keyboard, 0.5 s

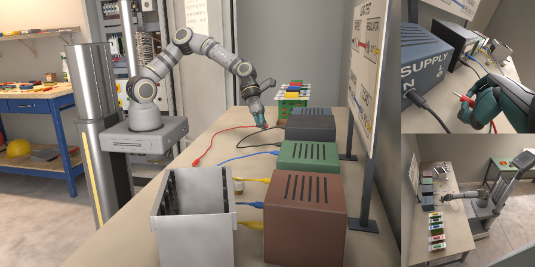R 192 316 982, 30 95 -8, -28 0 -96, 2, tips 15 28 90, 16 46 91, 5 38 52. Base. Camera 372, -2 31 95, 100 7 0

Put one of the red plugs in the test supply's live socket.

> d19 f11 s21 e3 x2 thumb 1 1 -2 index 0 -2 -2
